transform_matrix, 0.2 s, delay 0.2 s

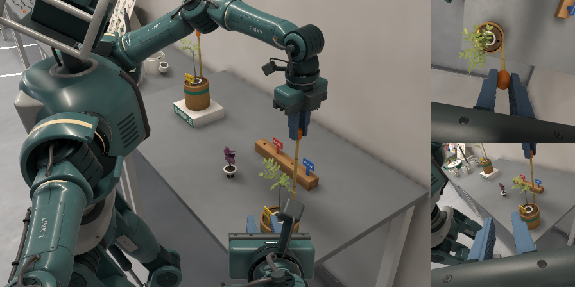R 379 -387 1186, 3 94 -33, 100 -5 -5, 24. L 506 -74 1145, 0 0 -100, 87 49 1, 17. Base. Camera 305 -865 1675, 2 82 -57, 100 -6 -5
right matrix: 0.066 0.997 0.033 0.379 0.330 -0.053 0.942 -0.387 0.942 -0.052 -0.333 1.186; gripper: 0.024
left matrix: -0.495 0.869 0.005 0.506 0.869 0.495 0.004 -0.074 0.001 0.006 -1.000 1.145; gripper: 0.017
base: 0.000 0.000 0.000

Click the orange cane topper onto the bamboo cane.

right matrix: 0.066 0.997 0.033 0.379 0.330 -0.053 0.942 -0.387 0.942 -0.051 -0.333 1.186
left matrix: -0.495 0.869 0.015 0.494 0.869 0.495 -0.003 -0.082 -0.010 0.011 -1.000 1.128; gripper: 0.000
